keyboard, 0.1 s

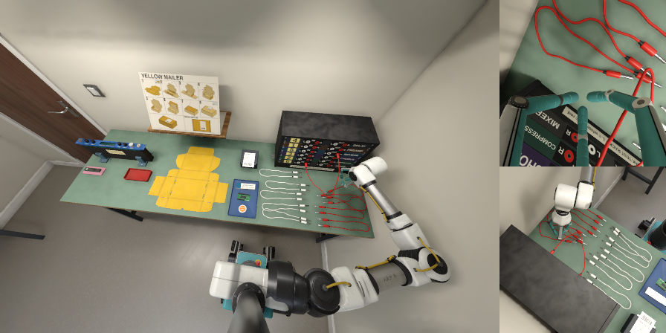R 565 914 442, 9 96 26, -99 10 -2, 14, tips 0 -14 199, 12 7 200, -12 7 199. Base. Camera 1861, -1 86 51, 100 1 0

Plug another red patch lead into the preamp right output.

> a3 f18 s4 k3 q7 j1
